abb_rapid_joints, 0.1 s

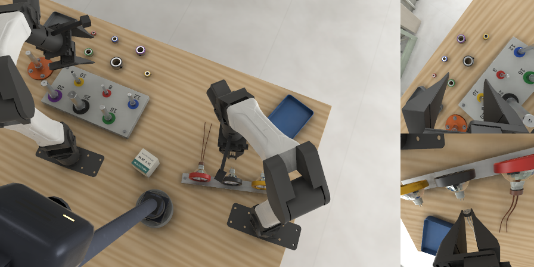R joints 43 -1 123 61 96 32, 208 -156 46, 4 -11 -99, -20 97 -12, 16. L joints -30 -6 119 57 64 84, 355 336 125, 37 -30 -88, -89 -40 -23, 75. Camera -91 -157 975, 34 11 -94, 34 -94 1
T_ROB_R: MoveAbsJ [43.2,-0.9,123.0,60.6,96.4,31.7], vmax, fine, tool0;
T_ROB_R: g_MoveTo 15.9;
T_ROB_L: MoveAbsJ [-29.8,-6.5,118.8,56.9,63.7,83.8], vmax, fine, tool0;
T_ROB_L: g_MoveTo 75.0;

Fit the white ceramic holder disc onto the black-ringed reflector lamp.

T_ROB_R: MoveAbsJ [43.3,-1.0,123.3,60.7,96.3,31.6], vmax, fine, tool0;
T_ROB_R: g_MoveTo 5.9;
